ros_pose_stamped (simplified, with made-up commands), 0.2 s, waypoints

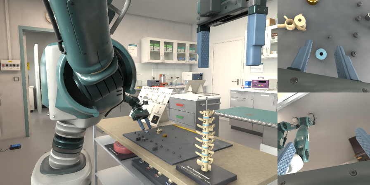R 257 -384 1255, 0 0 -100, 0 -100 0, 110. L 415 447 892, 19 -68 -71, -96 -27 0, 42. Base. Camera -1 -672 1233, 31 95 -10, 95 -31 -1
right_pose: {position: {x: 0.2574, y: -0.3839, z: 1.2553}, orientation: {x: 1.000, y: 0.000, z: 0.000, w: 0.000}}
right_gripper: {position: 0.1100}
left_pose: {position: {x: 0.4147, y: 0.4470, z: 0.8923}, orientation: {x: 0.737, y: -0.558, z: 0.304, w: 0.232}}
left_gripper: {position: 0.0418}
base: {forward: 0.0000, left: 0.0000, turn_left: 0.000}

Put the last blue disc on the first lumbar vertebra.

right_pose: {position: {x: 0.2575, y: -0.3839, z: 1.2555}, orientation: {x: 1.000, y: 0.000, z: 0.000, w: 0.000}}
left_pose: {position: {x: 0.4153, y: 0.4462, z: 0.8787}, orientation: {x: 0.737, y: -0.558, z: 0.304, w: 0.232}}
left_gripper: {position: 0.0400}
